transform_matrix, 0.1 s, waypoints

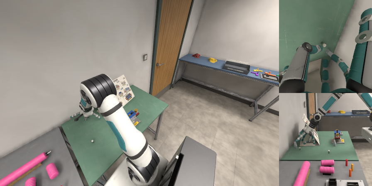R 706 -35 82, 54 -3 -84, 59 -70 40, 36, tips 0 -26 147, 113 -37 129, 15 21 146, -15 21 147, -113 -36 129. Base. Camera -6 118 771, 47 -63 -63, -80 -60 0
matrix: 0.602 0.589 0.538 0.706 0.713 -0.700 -0.031 -0.035 0.359 0.403 -0.842 0.082; gripper: 0.036; thumb: 0.000 -0.026 0.147; index: 0.113 -0.037 0.129; middle: 0.015 0.021 0.146; ring: -0.015 0.021 0.147; little: -0.113 -0.036 0.129
base: 0.000 0.000 0.000

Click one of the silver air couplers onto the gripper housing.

matrix: 0.628 0.617 0.474 0.710 0.710 -0.704 -0.023 -0.035 0.320 0.351 -0.880 0.078; gripper: 0.027; thumb: 0.000 -0.020 0.147; middle: 0.012 0.017 0.146; ring: -0.012 0.017 0.147; little: -0.112 -0.036 0.130
